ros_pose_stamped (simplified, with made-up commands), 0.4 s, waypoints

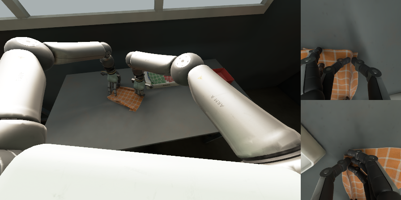R 584 116 839, 1 0 -100, -97 25 -1, 0, tips 0 -9 145, 23 0 145, 0 8 147, -23 -3 145. L 636 311 839, 2 0 -100, 97 -24 2, 0, tips 0 9 146, 23 -78 145, 0 -8 147, -23 -78 145. Base. Head 5 56. Camera 125 8 1443, 55 5 -83, 9 -100 0
right_pose: {position: {x: 0.5839, y: 0.1162, z: 0.8389}, orientation: {x: -0.613, y: 0.790, z: -0.001, w: 0.003}}
right_gripper: {position: 0.0000}
right_thumb: {thumb_x: 0.0000, thumb_y: -0.0093, thumb_z: 0.1450}
right_index: {index_x: 0.0230, index_y: 0.0005, index_z: 0.1449}
right_middle: {middle_x: 0.0000, middle_y: 0.0081, middle_z: 0.1472}
right_ring: {ring_x: -0.0230, ring_y: -0.0029, ring_z: 0.1454}
left_pose: {position: {x: 0.6363, y: 0.3114, z: 0.8386}, orientation: {x: 0.789, y: 0.615, z: 0.005, w: 0.007}}
left_gripper: {position: 0.0000}
left_thumb: {thumb_x: 0.0000, thumb_y: 0.0094, thumb_z: 0.1455}
left_index: {index_x: 0.0230, index_y: -0.0780, index_z: 0.1449}
left_middle: {middle_x: 0.0000, middle_y: -0.0076, middle_z: 0.1466}
left_ring: {ring_x: -0.0230, ring_y: -0.0781, ring_z: 0.1454}
base: {forward: 0.0000, left: 0.0000, turn_left: 0.000}
head: {pan: 0.086, tilt: 0.978}

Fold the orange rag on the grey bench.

right_pose: {position: {x: 0.5810, y: 0.1168, z: 0.8476}, orientation: {x: -0.613, y: 0.790, z: -0.001, w: 0.002}}
right_gripper: {position: 0.0002}
right_thumb: {thumb_x: 0.0000, thumb_y: 0.0006, thumb_z: 0.1408}
right_index: {index_x: 0.0230, index_y: -0.0001, index_z: 0.1446}
right_middle: {middle_x: 0.0000, middle_y: 0.0000, middle_z: 0.1449}
right_ring: {ring_x: -0.0230, ring_y: -0.0041, ring_z: 0.1449}
left_pose: {position: {x: 0.6329, y: 0.3125, z: 0.8475}, orientation: {x: 0.789, y: 0.615, z: 0.003, w: 0.005}}
left_gripper: {position: 0.0004}
left_thumb: {thumb_x: 0.0000, thumb_y: -0.0025, thumb_z: 0.1406}
left_index: {index_x: 0.0230, index_y: -0.0773, index_z: 0.1454}
left_middle: {middle_x: 0.0000, middle_y: 0.0074, middle_z: 0.1399}
left_ring: {ring_x: -0.0230, ring_y: -0.0780, ring_z: 0.1454}
base: {forward: 0.0000, left: -0.0001, turn_left: 0.000}
